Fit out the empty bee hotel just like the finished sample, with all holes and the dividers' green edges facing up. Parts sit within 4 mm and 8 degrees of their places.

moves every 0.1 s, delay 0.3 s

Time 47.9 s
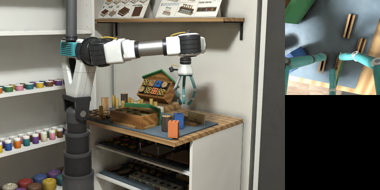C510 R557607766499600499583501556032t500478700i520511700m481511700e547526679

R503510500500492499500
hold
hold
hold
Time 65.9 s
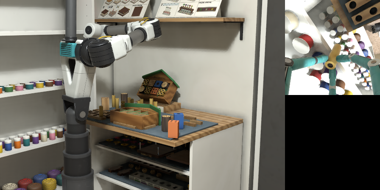C510 R401574820460590517476508403019t500483699i513508699m487508699e509508768

R563497463
R563499462i491493496m509493496e549513440
R562500462e544512437
R562500463i492494497e541515434
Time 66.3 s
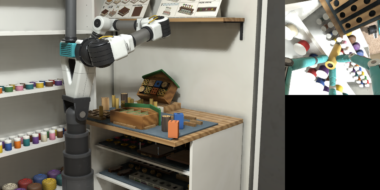C510 R419569811460590517476508403019t500483699i513508699m487508699e524509753

R561500463
R562500464
R562499464
R562500464
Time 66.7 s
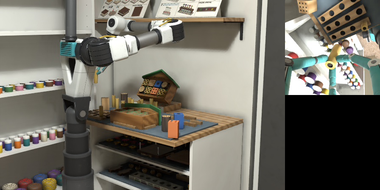C510 R439569799459590517476508403018t500483699i513507699m487507699e538514733

R562500463
R559505465
R549522471500500499500i492493497m508493497
R535541479e504528452
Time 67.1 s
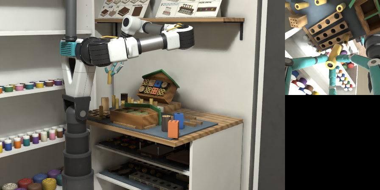C510 R459569788459590517476508403018t500483699i513507699m487507699e546520710

R520556487
R510559494
R503550497
R500536499
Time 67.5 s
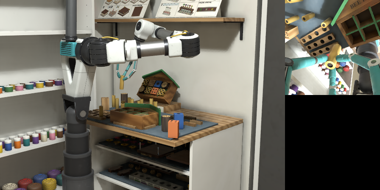C510 R473579780459590518476508403019t500483699i513507699m487507699e548529694

R499520500
hold
hold
hold
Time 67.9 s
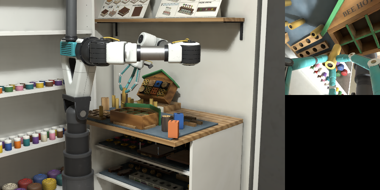C510 R474592779460590517476508403019t500483699i513507699m487507699e548536692

R499500500500501500500
hold
hold
R498504500499500498500
R497509501499500496500
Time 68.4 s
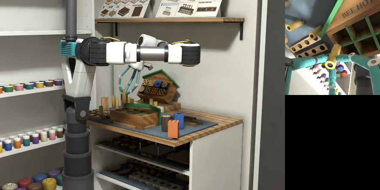C510 R474593779460590518476508403019t500483699i513507699m487507699e548536691

R496519501498500494500t500509497i492494497m507492497
R496527501498500493500
R496533500
R495535500e499511505
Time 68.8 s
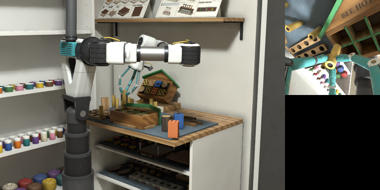C510 R474595779462591517476508403019t500483699i513507699m487507699e549536693

R495533500
R495530500
R496524500500500499500
R497519500t500507498i494495498m506495498
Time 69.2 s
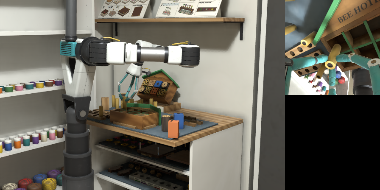C510 R474606779466593515476508403019t500483699i513507699m487507699e548540696

R498512500t500502499i498498499m502498499
R498507500t500499500i501500500m499500500
Rt500499500i501501500m499500500
Rt500498500i502501500m498501500
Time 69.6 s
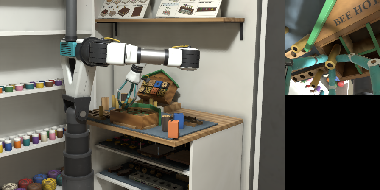C510 R473614779467593515476508403019t500483699i513507699m487507699e548543697

Rt500498500i502501500m498501500
hold
Rt500501500i502501500m498501500
Rt500501500
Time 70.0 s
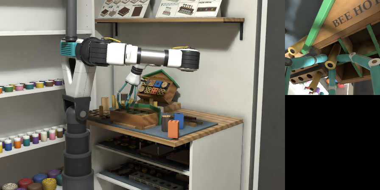C510 R473615779467593515476508403023t500480699i515508699m485508699e548543697

Ri501501500m499501500
Rt500499500
hold
hold
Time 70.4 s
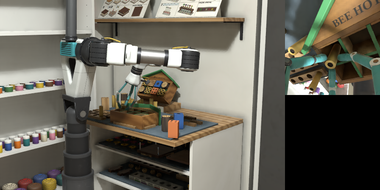C510 R473615779467593515476508403026t500480699i517509699m483509700e548543697

R498499501
hold
hold
hold
R499499500
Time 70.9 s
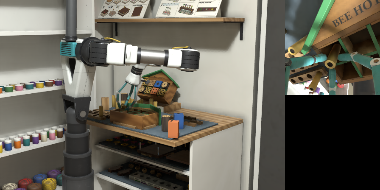C510 R473615779467593515476508403028t500479699i517510699m483510700e548543697

hold
R499495500
R499488500
R498476502499499499500
R497463506499498498500
R496460516498494494500
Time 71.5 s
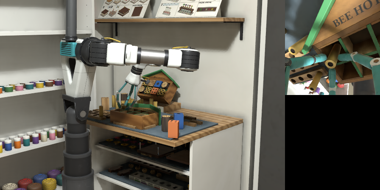C510 R473614779467593515476508403028t500479699i517510699m483510700e548543697

R493468531497489489500
R491481543496485485500t500498500i502501500m498502500
R489492552495483482500e481469586
R489502551495482481500i502501500
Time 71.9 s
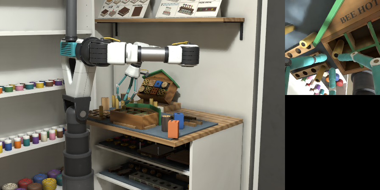C510 R473603783471595513482507402028t500479699i517510699m483510700e548536705

R490512545495483481500
R492518534496485484500
R495519521497489488500
R497515510499492492500
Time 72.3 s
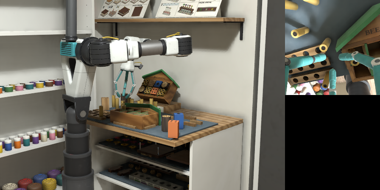C510 R471603798489599503502503400032t500477699i519511700m481511700e541527733

R498509503
hold
hold
hold
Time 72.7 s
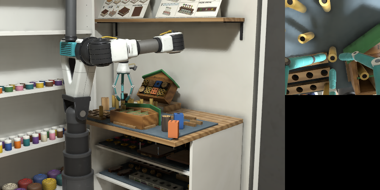C510 R471609803499600500512500401032t500477699i519511700m481511700e535526743

hold
R498505500
R497510501
R497515500499501500500
R498515501t500502500i497499500m503498500
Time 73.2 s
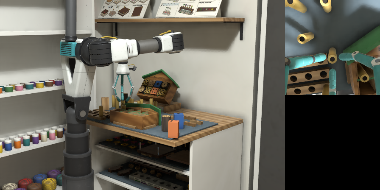C510 R471609803500600500513500401032t500477699i519511700m481511700e535526743

R498512500t500505500i495498500m504497500
R499507500i496498500m504497500
Rt500505500i496497500m504497500
R498501500t500505500i496497500m505498500
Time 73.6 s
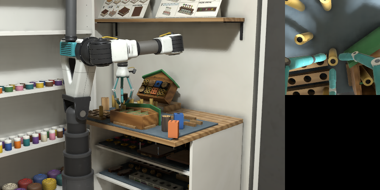C510 R470614803500600499512499401027t500480699i517510700m483510700e535529744

Ri496497500m505498500
Rt500502499i497498498m504498498
Rt500505498i491495496m508494496
Rt500510496i486492494m513491494
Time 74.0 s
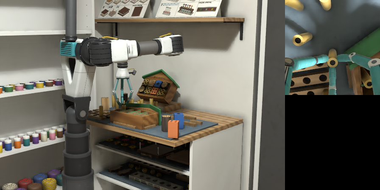C510 R470615803500600499512500401019t500484700i514508700m486508700e535530744

R499498500m514492495
R499492500
R499483500
R499466501
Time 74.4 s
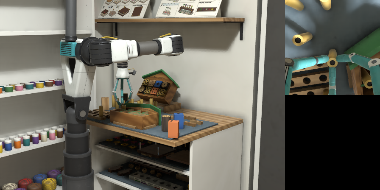C510 R470615803500600499512500401017t500485699i513508699m487507699e535530744

R499450500
R499437499
R501433493500501499500
R507448475500505499500
